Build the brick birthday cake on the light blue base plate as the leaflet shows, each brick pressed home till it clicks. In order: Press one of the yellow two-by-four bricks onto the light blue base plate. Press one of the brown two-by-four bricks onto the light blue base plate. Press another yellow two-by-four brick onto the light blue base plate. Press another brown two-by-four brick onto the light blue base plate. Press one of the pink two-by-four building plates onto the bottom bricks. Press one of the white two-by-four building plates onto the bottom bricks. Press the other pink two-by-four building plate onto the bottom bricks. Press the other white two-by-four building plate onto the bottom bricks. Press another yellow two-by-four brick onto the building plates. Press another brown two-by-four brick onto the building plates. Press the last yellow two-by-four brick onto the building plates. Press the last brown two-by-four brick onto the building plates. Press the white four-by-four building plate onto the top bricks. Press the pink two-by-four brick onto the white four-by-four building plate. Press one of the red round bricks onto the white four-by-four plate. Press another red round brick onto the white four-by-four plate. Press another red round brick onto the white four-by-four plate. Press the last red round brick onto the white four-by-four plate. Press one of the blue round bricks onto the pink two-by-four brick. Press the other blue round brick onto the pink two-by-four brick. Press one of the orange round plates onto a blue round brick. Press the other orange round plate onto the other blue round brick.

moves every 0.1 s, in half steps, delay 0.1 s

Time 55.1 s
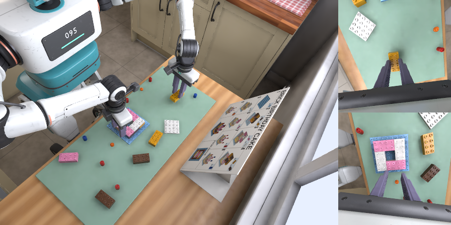C556 R477701350500600500557501418040e418614308 L530701407501600500426501568024e523618480

R533502410499536498500 L403478467501496502500e495472463
R550508423500536500500 L405482456e494470447
R568510440498536501500 L408484450501496502500
R576510466497532499500 L412488447499496503500
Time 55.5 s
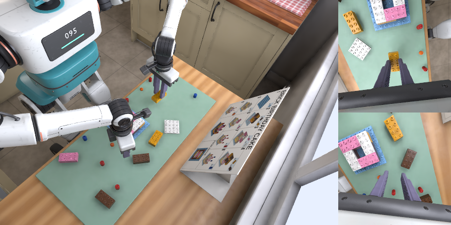C556 R488702333499600501532501405040e419617308 L509697398501600501425500566024e522612469

R572510487499526498500 L414490444499496503500
R551508498499518498500 L413492439498496501500
R530506502499510498500 L417496437500496500500e475484416
R514502503 L426498443500496500500
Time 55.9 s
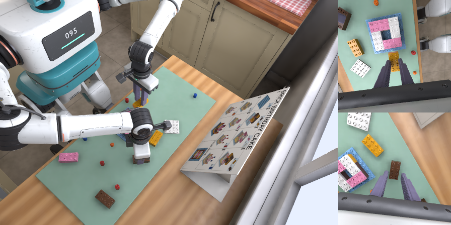C556 R499704331499600501518501402040e428620313 L490695385500600501423500563024e518609451

L437500450498496501500
L460506467
L479508482
L493504493
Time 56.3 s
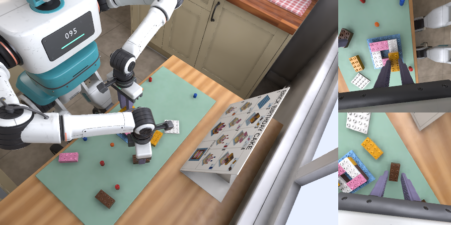C556 R499704332500600500518500402040e428620313 L481696378500600500421500562024e514608442

hold
L500500500
hold
R500502500 L500502500
R500508500 L500510500
R501514502 L498518501500498500500
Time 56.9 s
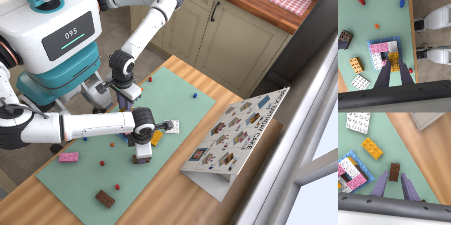C556 R500704332500600500518500402040e428621313 L480697377500600500421500562024e514609441

R501516502 L497522499
R498516501 L500524500
R498512501 L500530500
R500510500 L500540500
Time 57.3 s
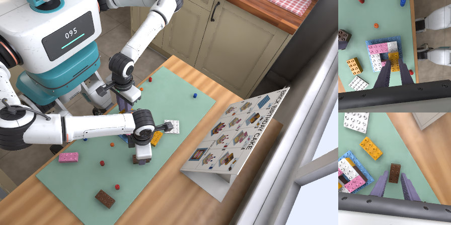C556 R499707332500600500518500402040e429622313 L480700377500600500421500561024e514610440

L501520502
R503504498 L501504502
L501502502
R500500500
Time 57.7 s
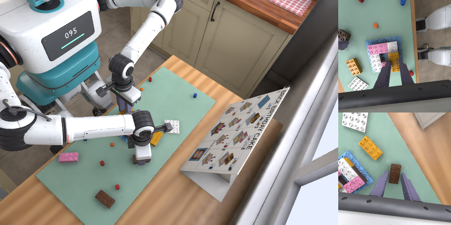C556 R499708332500600500518500402040e429623313 L480701377500600500421500561024e514611440

L500500500
R500500500
R500500500500502500460 L500500500500500500511
hold
